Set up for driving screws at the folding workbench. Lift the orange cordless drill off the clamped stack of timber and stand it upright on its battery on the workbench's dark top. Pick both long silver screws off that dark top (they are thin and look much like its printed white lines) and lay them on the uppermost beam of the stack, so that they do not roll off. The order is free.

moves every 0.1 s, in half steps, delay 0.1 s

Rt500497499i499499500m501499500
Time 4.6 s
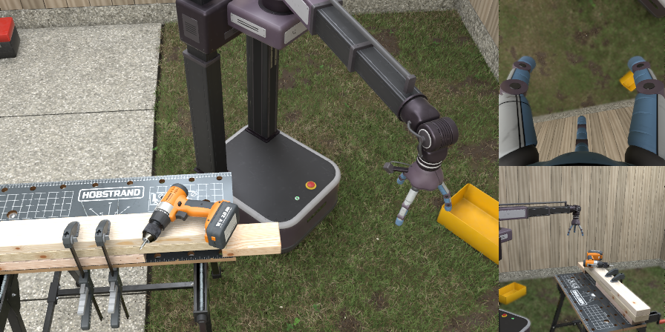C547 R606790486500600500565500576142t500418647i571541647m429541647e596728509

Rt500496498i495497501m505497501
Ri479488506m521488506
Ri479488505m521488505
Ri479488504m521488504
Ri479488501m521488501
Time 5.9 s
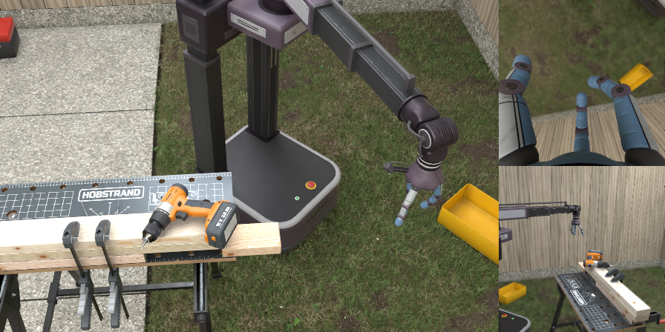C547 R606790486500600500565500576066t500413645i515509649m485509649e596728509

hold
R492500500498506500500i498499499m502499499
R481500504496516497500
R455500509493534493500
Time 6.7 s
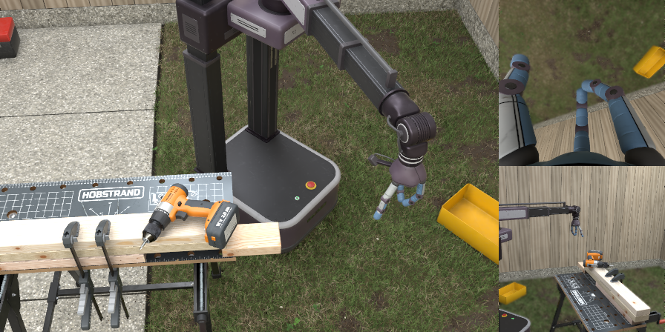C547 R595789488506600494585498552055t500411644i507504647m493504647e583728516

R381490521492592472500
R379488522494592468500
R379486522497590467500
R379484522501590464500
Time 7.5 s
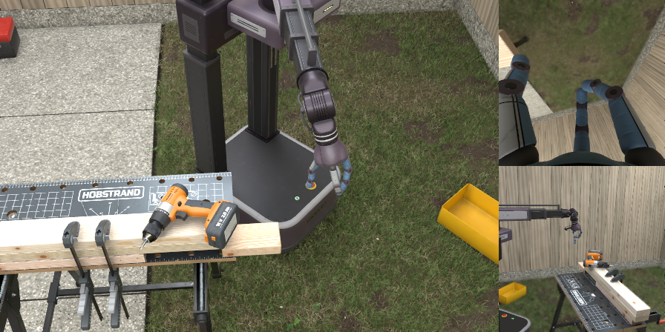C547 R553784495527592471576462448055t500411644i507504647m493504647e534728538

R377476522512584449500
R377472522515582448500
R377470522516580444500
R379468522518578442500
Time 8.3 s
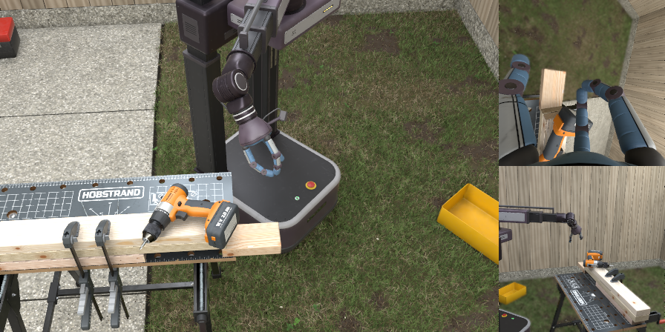C547 R510774502545574451467463413055t500411644i507504647m493504647e489728556

R379460522528566432500
R379458522531562429500
R379458520531558427500
R379456520534556425500
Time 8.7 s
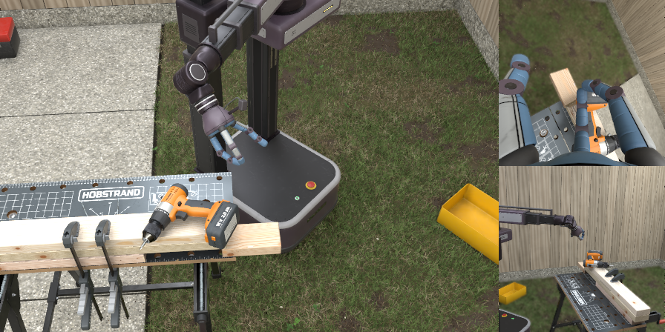C547 R488767506553562442426500433055t500411644i507504647m493504647e467728564

R379454520534552423500
R379454520536548422500
R378452520536546422500
R379452520539542420500
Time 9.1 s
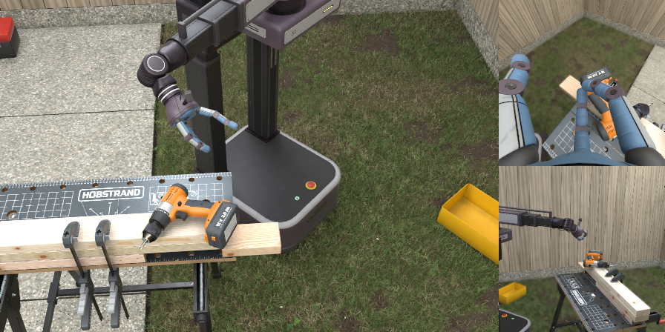C547 R466758509559549436421549464055t500411644i507504647m493504647e445728569

R379450520539538418500
R384452519539534420500
R390454518538530424500
R411462514534522435500
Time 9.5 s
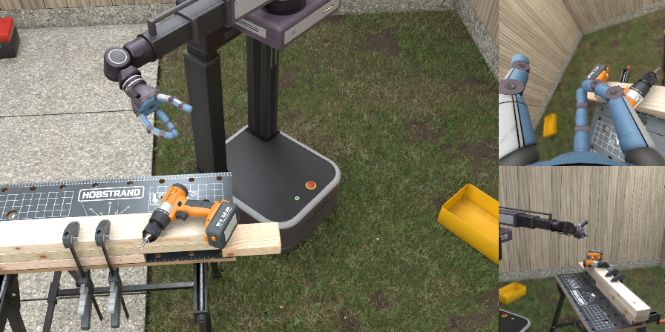C547 R445749513563534431451587498055t500411644i507504647m493504647e423728574

R436470511524514452500
R464482505514508472500
R483492503
hold
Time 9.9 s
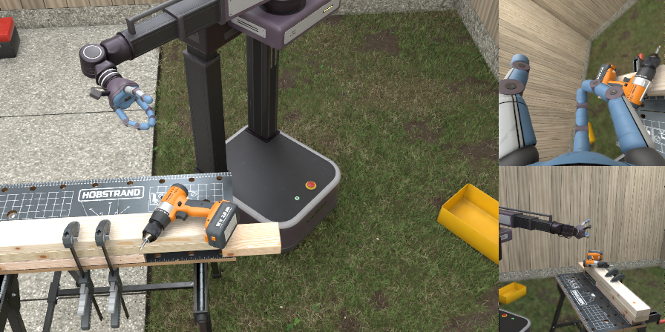C547 R432743515565525428482597517055t500411644i507504647m493504647e410728576

hold
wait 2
R502504500
R500512500e500512500
R500524500e500524500
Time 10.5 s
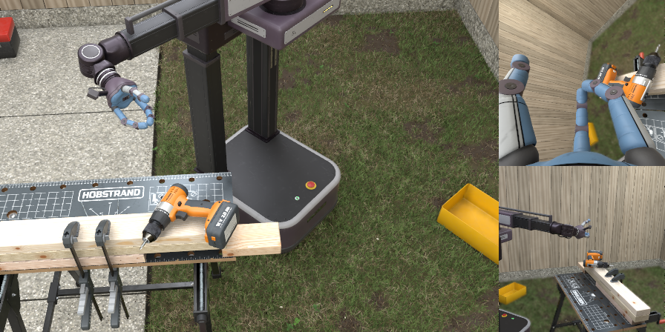C547 R431743515565524428484597518055t500411644i507504647m493504647e409728576

R500536500e500536500
R500546500e500546500
R500554500e500550500
R500562500e500554498
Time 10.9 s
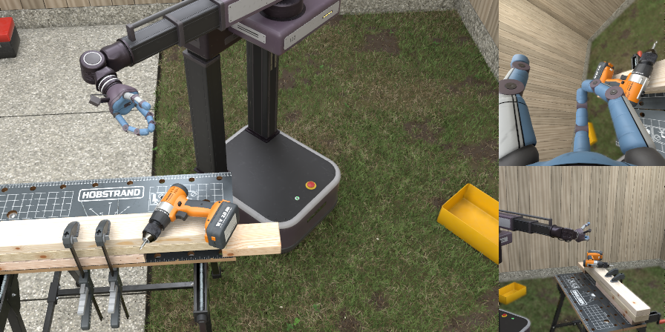C547 R431750515565524428483597518055t500411644i507504647m493504647e409734576

R500568500e502554498
R500566500e502554498
R500560500498500498500e500554500
R500560500e500554500
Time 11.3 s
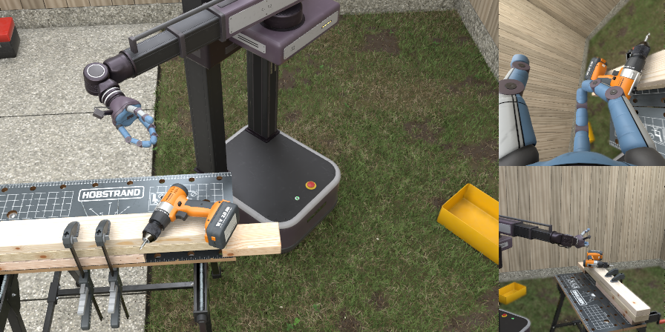C547 R431761515565526428482597519055t500411644i507504647m493504647e410744576

R500560500e500554500
R500560500e502554500
R500558500e502554500
R500558500e502554500
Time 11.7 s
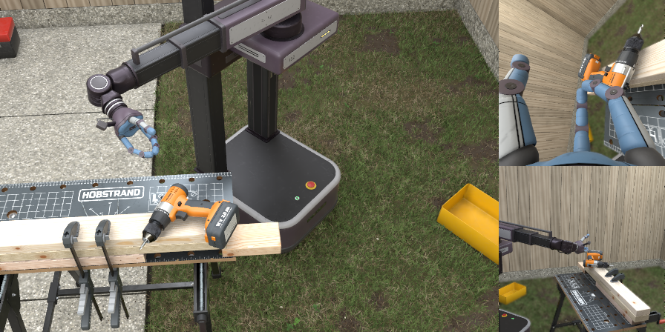C547 R431771515565526429482597519055t500411644i507504647m493504647e410754576

R500560500e502554500
R500560500e502554500
R502560500e502554500
R502558500e502554500
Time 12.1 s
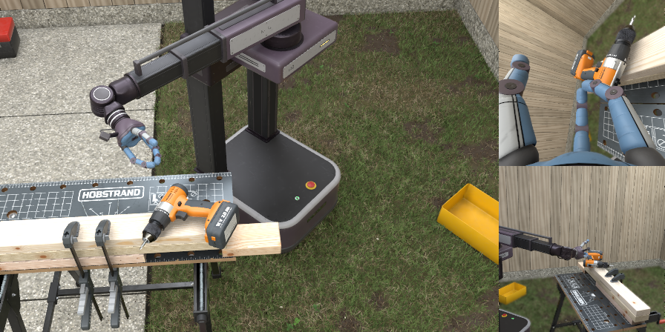C547 R431781515565526429482597519055t500411644i507504647m493504647e409764576

R500558500e502554500
R500558500e500554500
R500560500e500554500
R500560500e500554500
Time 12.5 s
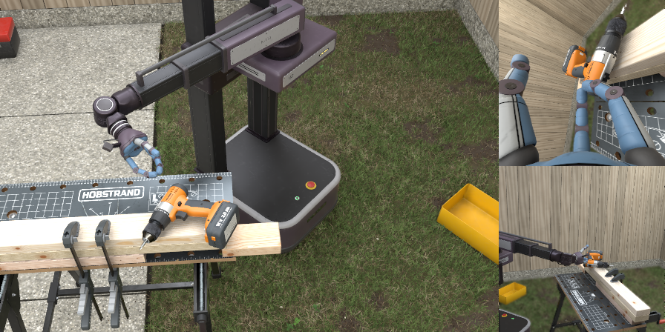C547 R431791515565526429483597519055t500411644i507504647m493504647e410774576

R500558500e500554500
R500558500e500554500
R500558500e500554500
R500558500e500554500
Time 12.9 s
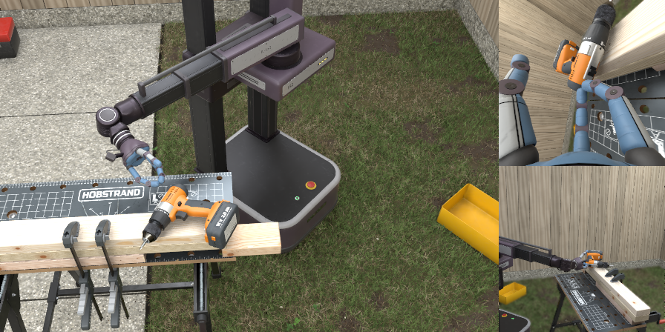C547 R431801515565526429483597519055t500411644i507504647m493504647e410784576

R500554500e500554500
R500546500e500554502
R500536500e500542502
R500524500e500528500
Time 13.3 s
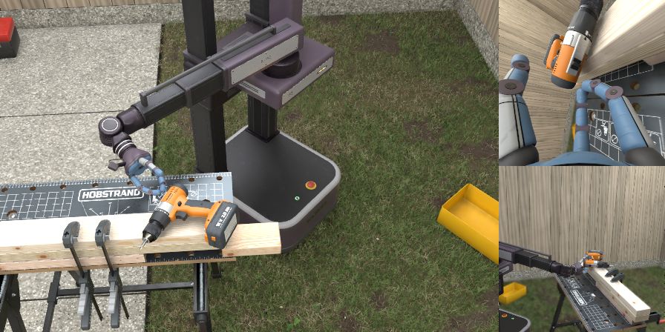C547 R431810515565525428483597518055t500411644i507504647m493504647e409794576

hold
hold
hold
R505502497
R512506492502500502500
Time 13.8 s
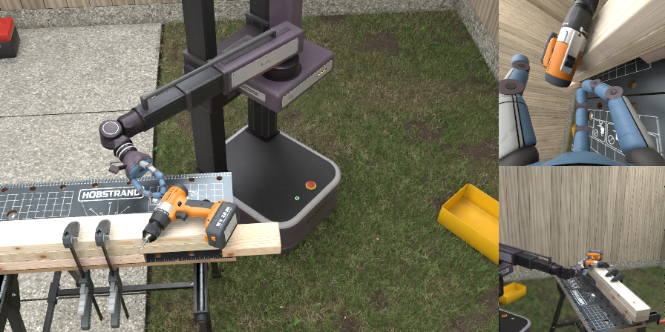C547 R431812515565524428484597518055t500411644i507504647m493504647e409797576

R522510484504500503500
R531514476505500505500
R537514469505500505500
R542514466505500505500
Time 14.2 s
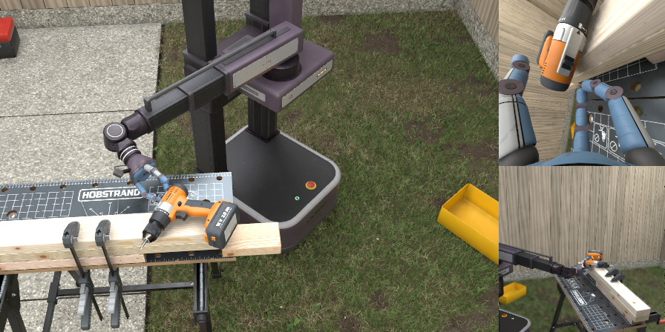C547 R435814512565527429482596520055t500411644i507504647m493504647e412797574

R538504465502502500500
R533494468498500498500
R525486477495500495500
R515486485495500495500
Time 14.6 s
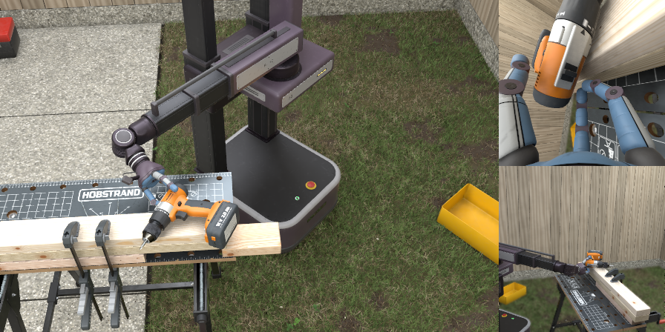C547 R442814506564528429481596521055t500411644i507504647m493504647e419797568

R507490493
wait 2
Rm501499499
Rm502498499
Rt500508502m500499499
Rt500522507m499500500
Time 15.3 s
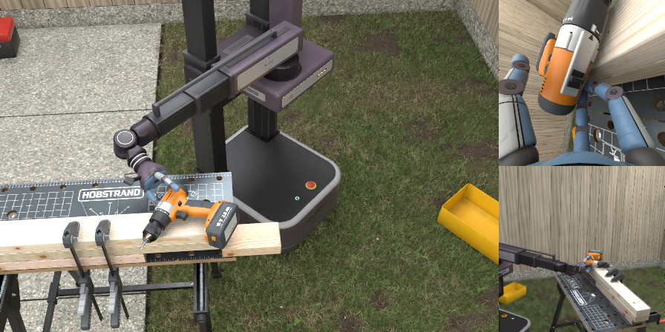C547 R443813505565525428483597519055t500411644i507505647m493505647e420797567

Rt500531508m501499500
Rt500531505
Rt500523501i499498499m503497499
Rt500523499m504496498
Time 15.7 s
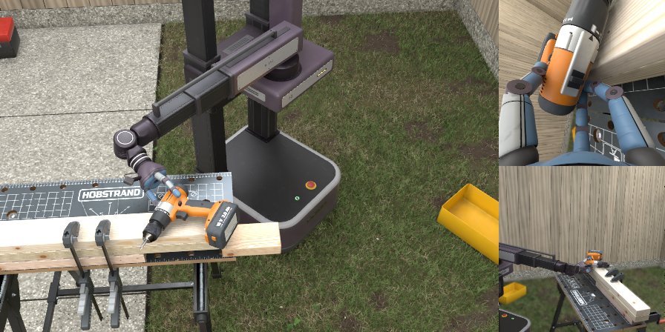C547 R443813505565525428483597519038t500437651i507505647m492505647e420797567

Rt500529498i499496499m504495497
Rt500536497i499495499m504494497
R498502502t500536496i498494498m504492496
hold
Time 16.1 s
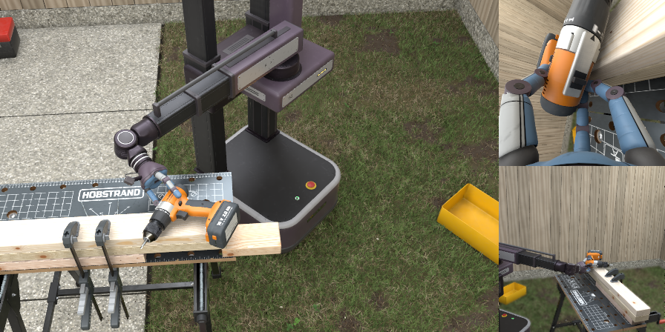C547 R444812504565525428483597519035t500442650i508506647m494506647e420797567

hold
R497504505
R496506511
R496506522
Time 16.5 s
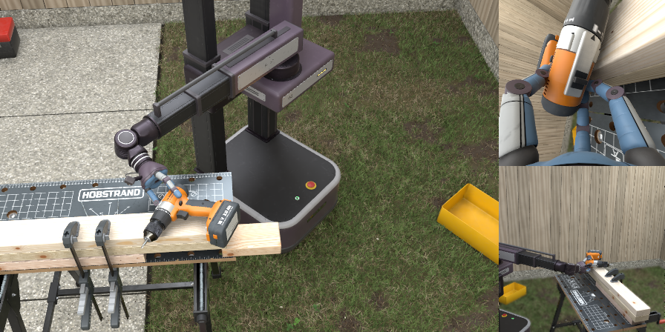C547 R444812504565525428483597518035t500443650i508506648m494507647e421797567

R497508532504500503500t500523496i497497498m498496499
R498510538t500529496i496495497m497493499
R500512539t500535495i494492496m496489498
R497510532504500503500t500535494i492489494m496485497
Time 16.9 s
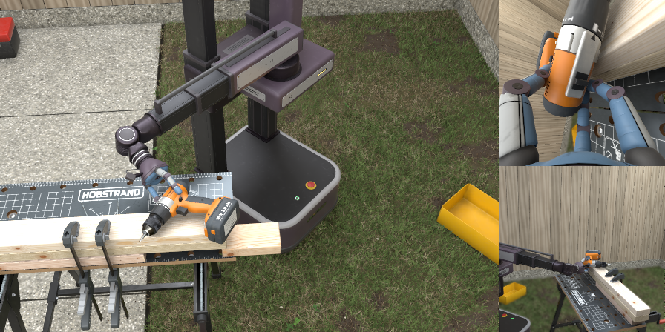C547 R444813509565525428482597518036t500444649i509507648m494508647e421797571

R498508522t500535494i490486492m497484496
R498508512i489483491m500482495
hold
R497508505
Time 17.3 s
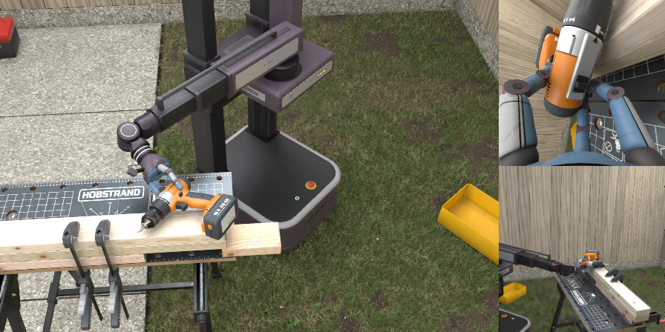C547 R444813513564526428481597518035t500445649i508507648m491508647e422797575

hold
hold
Rt500488499i499495498m504493497
Rt500479497i498492497m506490496
R497506504504500499500t500474494i498490496m508487494
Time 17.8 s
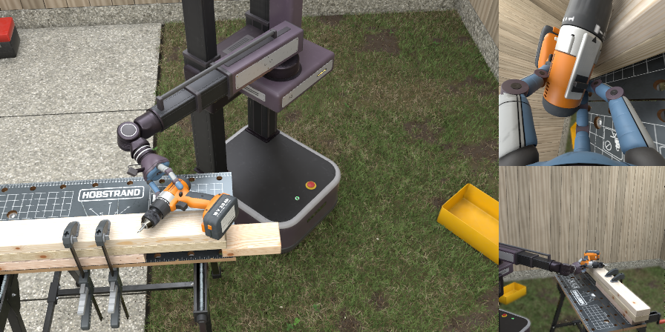C547 R444813513564527428481596519038t500440649i508505647m491506648e422797575

Rt500475492i497493496m508490494
Rt500487496i499501500m502500499
Rt500498501i499504501m501505500
Rt500502503i499505501m500511501
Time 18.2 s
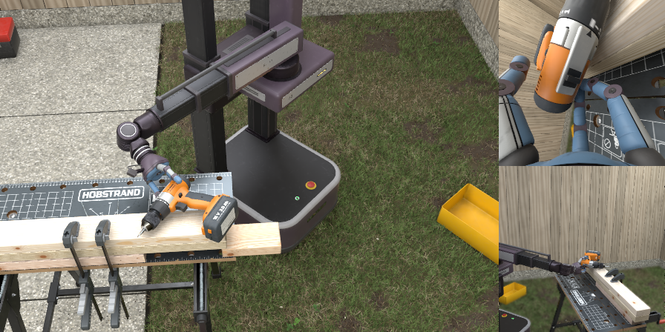C547 R443814513564528429481596520051t500413642i508499645m494499645e422797575

Rt500503503m499506501
Rt500503502i499502500m499502501
Rt500504502m500498500
Rt500504501
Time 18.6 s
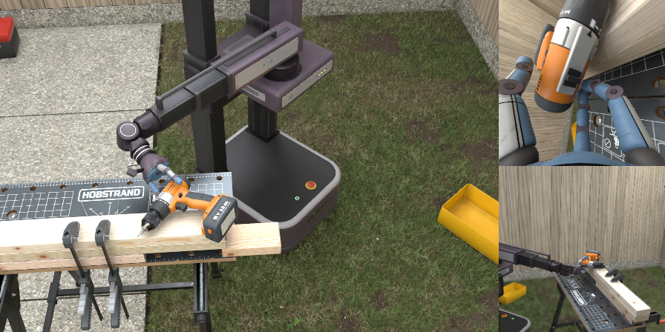C547 R443814513564528429481596520051t500417645i507504646m493506647e421797575

Rm501498500
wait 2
R499500496
R497500493
R495500485
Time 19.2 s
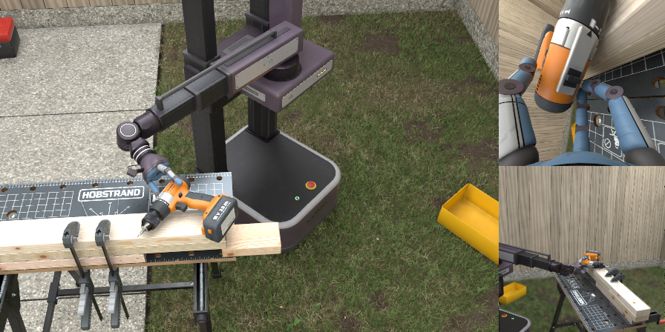C547 R443814513564528429481596520048t500420646i507504646m493504647e421797575

R494500480
R493500472
R492500468
R493500466
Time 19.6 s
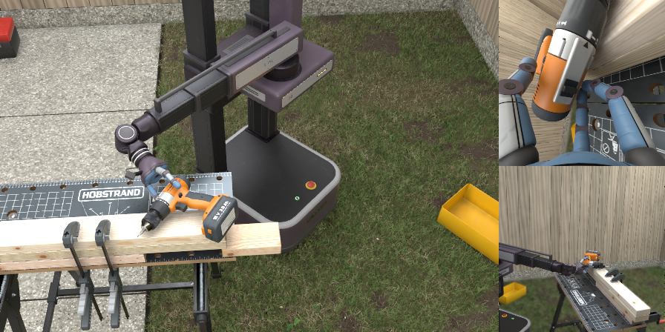C547 R442814510564528429481596520048t500420646i507504646m493504647e420797572

R490500467
R492496472
R490494478496500497500
R493490486
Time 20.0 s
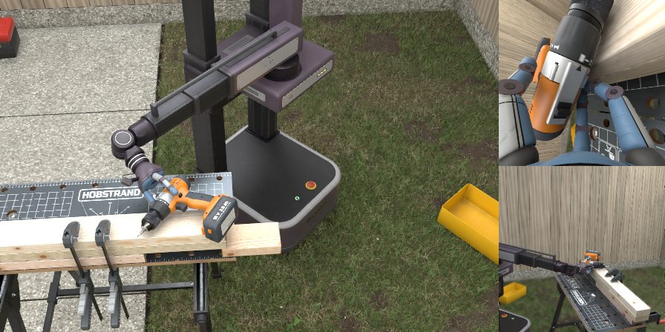C547 R441814504564527429482596520048t500420646i507504646m493504647e418797566

R495492493496500497500
R498494498
hold
Ri500498500
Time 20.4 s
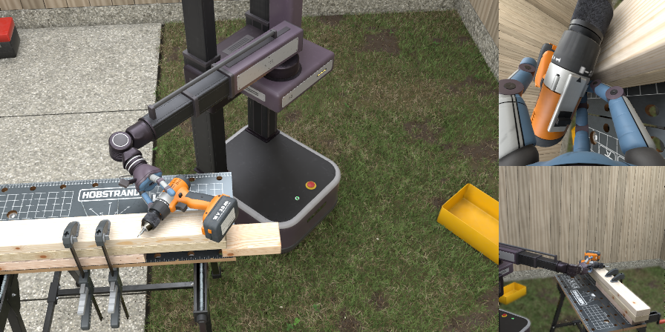C547 R440812502565525428483597519049t500420646i507505647m493504647e417797565

Ri500497500
Ri500495500
Rt500510501
Rt500528504i500495499m501499498
Rt500535504i499494498m502498498
Rt500528503i499494497m502498497
Rt500525501i499493496m502497497
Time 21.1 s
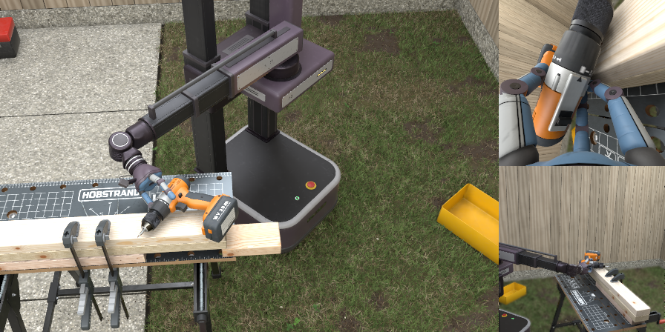C547 R440812502565525428483597518035t500441650i507505648m493505647e417797565

Rt500527500i498492495m502495497
Rt500529499i497489494m502492498
Ri496486494m503489498
Ri495482493m503485497
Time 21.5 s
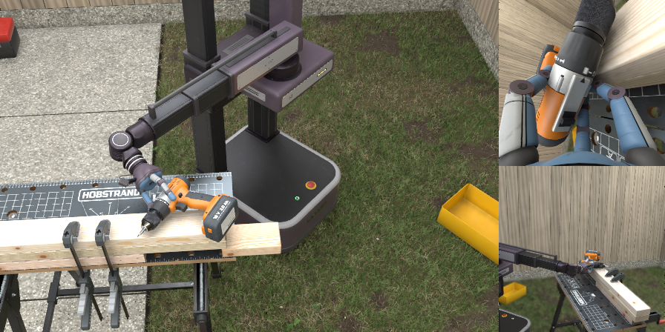C547 R440811502565524428484597518034t500447651i508508647m493508647e417797565

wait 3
R500504500
R500496500e500492500
R500486498e500482498
R500474498i499496499m500497498e500470498
R500460500i498491498m500493497e500460500
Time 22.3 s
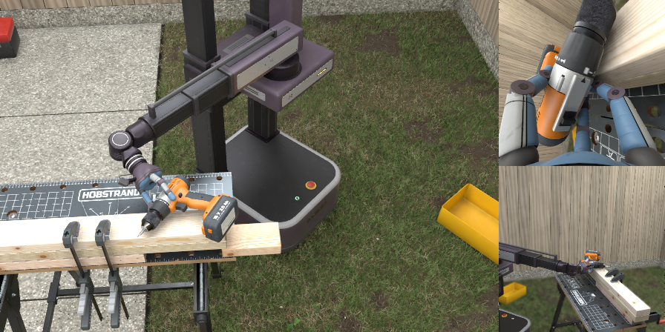C547 R440811502565525428483597518034t500448651i508509647m493508648e417796565

R500448502i497483496m500486495e498452502
R500436502i493478493m503480493e498448502
R497424504i491477492m506479492e495446503
R500424502m508481492e497446504
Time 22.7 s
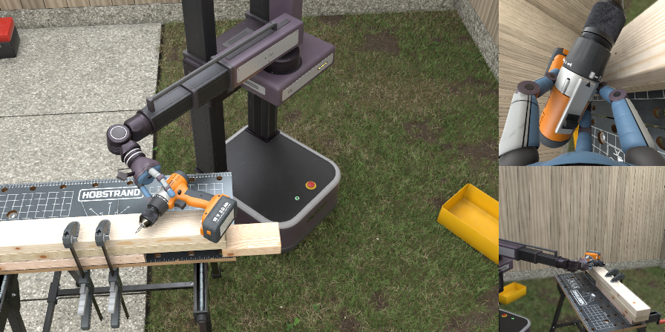C547 R440804502565525428483597519035t500457652i508515649m491514648e417788564

R500426502t500517498i493478493e497446504
R500432502502500500500e498446502
R500430502502500500500e498446502
R499430504e498446502
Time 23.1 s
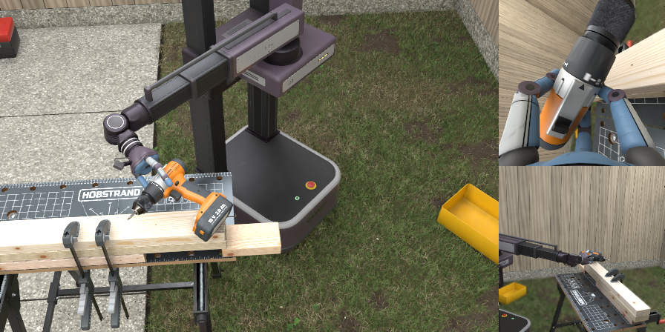C547 R440793502565524428484597517031t500458652i506513648m493512646e417778565

R501430504e500446502
R502430502500500500500e500446502
R502430502e500446502
R502428502500500498500e498446502
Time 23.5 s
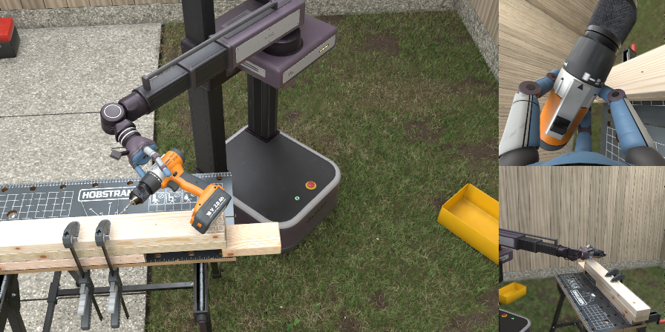C547 R440783502565524428484597518030t500458652i506513648m494512646e417768565

R502430502e498446502
R500430502e498446502
R500432502e498446502
R500430502e498446502
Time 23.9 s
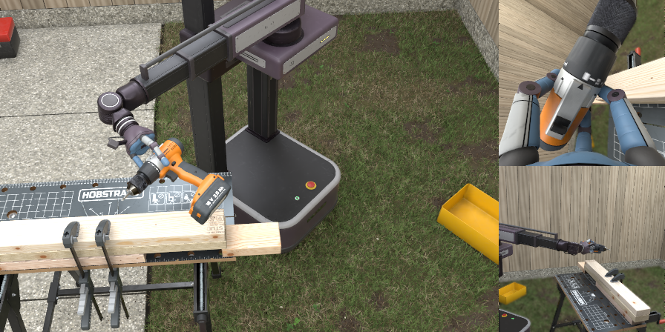C547 R440773502565524428484597518030t500458652i506513648m494512646e417758565

R502428502498500498500e498446502
R502428502e500446502
R502432502e500446502
R500434502e498446502
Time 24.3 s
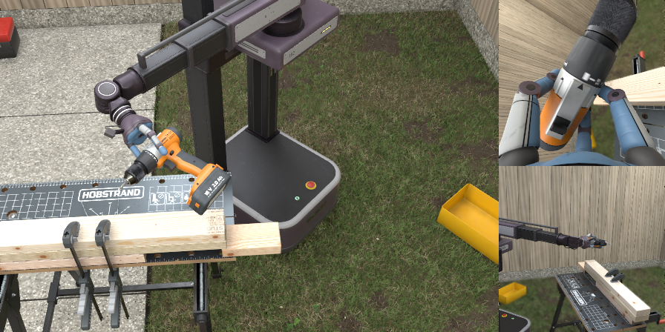C547 R440762502565523428484597517030t500458652i506513648m494512646e417748565

R500434502e498446502
R499432504e498446502
R501436504e500446502
R501444504e500448500
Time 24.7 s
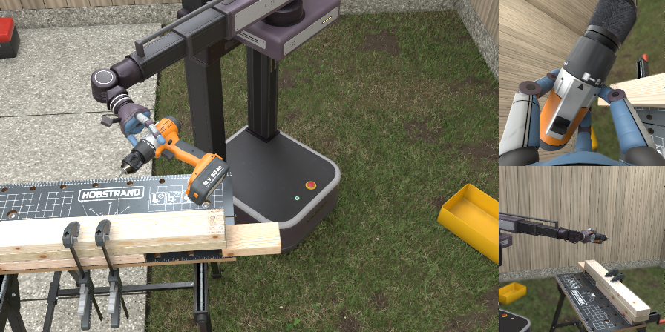C547 R440753502565524428484597518030t500458652i506513648m494512646e417738565

R502456502e500460500
R500470502e500474500
Re500488498
hold
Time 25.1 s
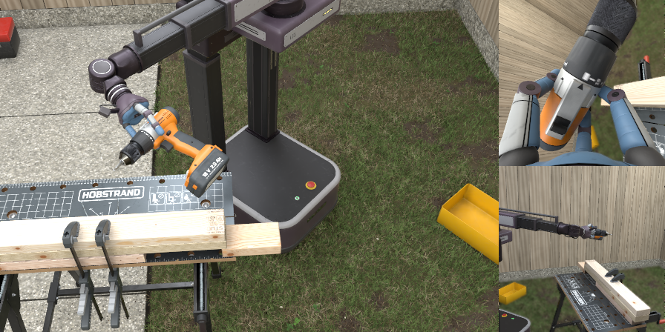C547 R440746502565525428483597519030t500458652i506513648m494512646e417730565

hold
R504492509496498501500
R509494518493498507500
R517500536489494516500
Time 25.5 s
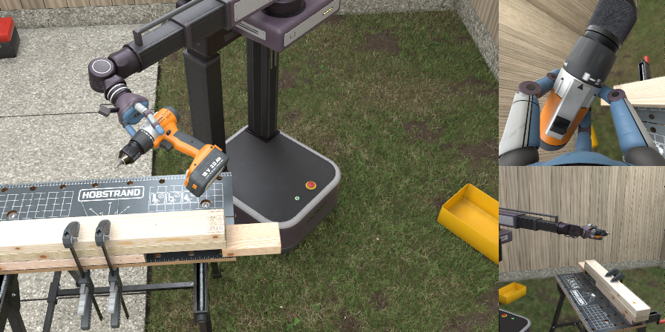C547 R440746502565525428482597518030t500458652i506513648m494512646e417730565

R522506551485492523500
R528512565481488531500
R531514570481486535500
R531518570480484537500
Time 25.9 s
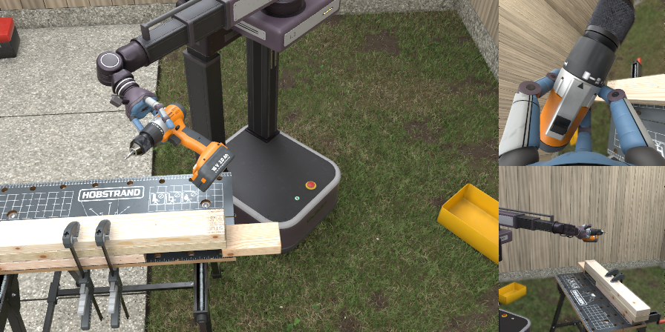C547 R445750513564531430462592507030t500458652i506513648m494512646e423730574

R529520567480484537500
R528522563482482537500
R528524561484482538500
R528526555486480538500
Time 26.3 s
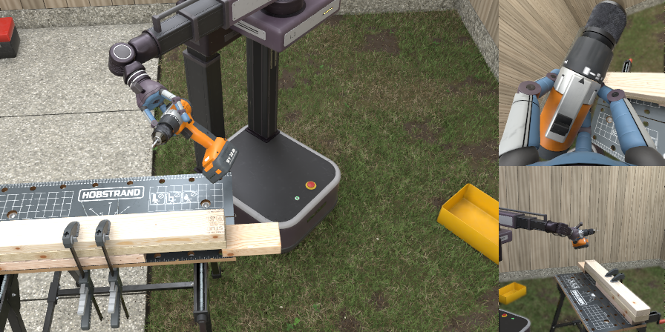C547 R449754523563539433443582494030t500458652i506513648m495511646e428730581

R527528548488480538500
R524530542490478539500
R524532533492478537500
R521534527494476538500
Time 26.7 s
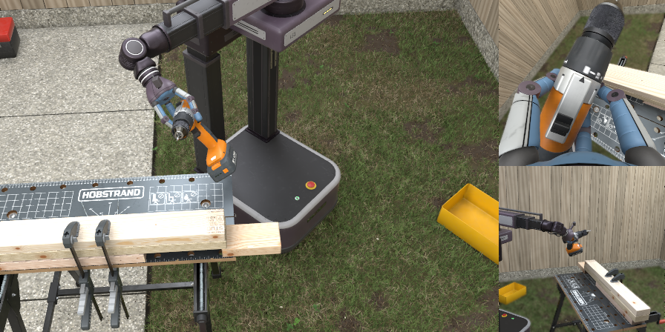C547 R454761531559550437425564480030t500458652i506513648m494511646e434730587

R518538520497476536500
R516540513499476536500
R515540505503474535500
R515540499505472536500
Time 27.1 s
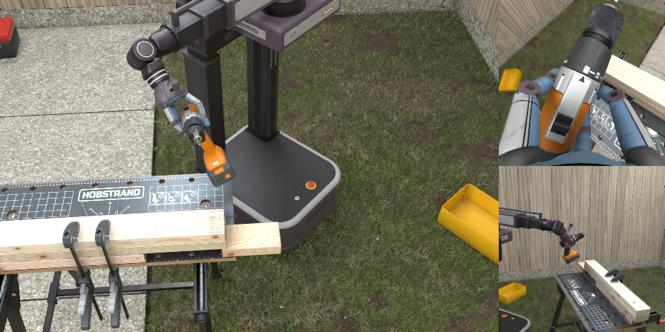C547 R457769534554564445416543467030t500458652i505513648m494510646e440730587

R511540494507472536500
R510540490507472534500
R509538487510472533500
R509536484510470531500
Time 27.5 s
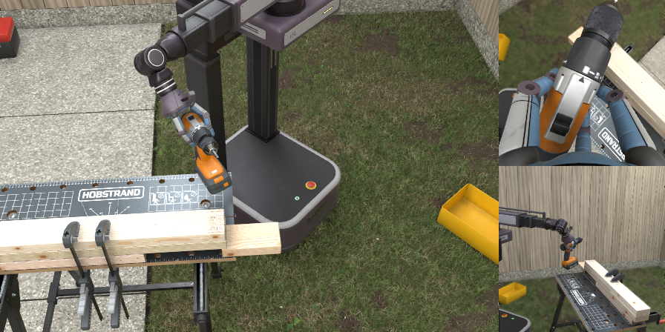C547 R459777533546577457415525454029t500457652i505512648m493510646e446729580

R510534482512470531500
R508530481512470529500
R508524481513474525500
R505516487510480518500
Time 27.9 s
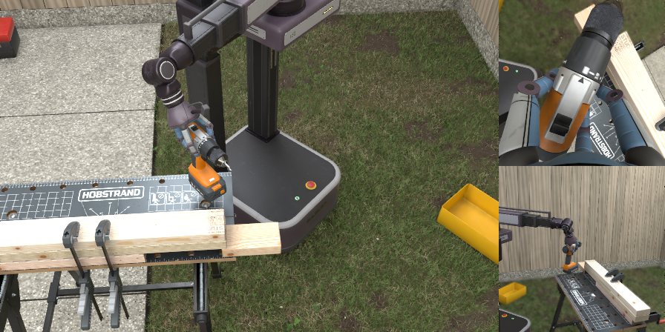C547 R461784530537588471421513440029t500456652i505512648m493509646e451729570

R504510493508486512500
hold
hold
hold
